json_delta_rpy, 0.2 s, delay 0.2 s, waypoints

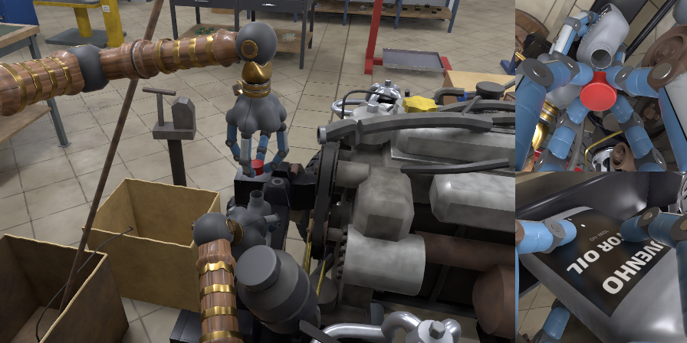R 665 255 89, 60 41 -68, 79 -23 56, 71, tips 0 -47 178, 44 -5 176, -5 43 177, -44 5 177. L 670 265 315, 0 0 -100, 79 61 0, 32, tips 0 21 179, 25 0 179, 0 -30 179, -26 -1 178. Camera 264 -402 839, 43 70 -57, 85 -52 0

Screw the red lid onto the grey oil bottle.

{"right": {"position": {"x": -1.3, "y": 0.5, "z": 1.6}, "rotation": {"roll": 0.2, "pitch": -0.2, "yaw": 0.2}, "grip": 0.29, "thumb": {"thumb_x": -2.0, "thumb_y": 29.0, "thumb_z": -13.0}, "index": {"index_x": -30.2, "index_y": 26.0, "index_z": -15.2}, "middle": {"middle_x": 25.0, "middle_y": -34.0, "middle_z": -19.0}, "ring": {"ring_x": 34.0, "ring_y": -26.0, "ring_z": -18.0}}, "left": {"position": {"x": 0.0, "y": 0.0, "z": -30.0}, "rotation": {"roll": 0.3, "pitch": -0.2, "yaw": -0.1}, "grip": 0.09, "thumb": {"thumb_x": 1.0, "thumb_y": -27.0, "thumb_z": -17.0}, "index": {"index_x": -41.9, "index_y": -1.0, "index_z": -28.9}, "middle": {"middle_x": 0.7, "middle_y": 44.0, "middle_z": -27.9}, "ring": {"ring_x": 37.7, "ring_y": -0.7, "ring_z": -24.9}}}
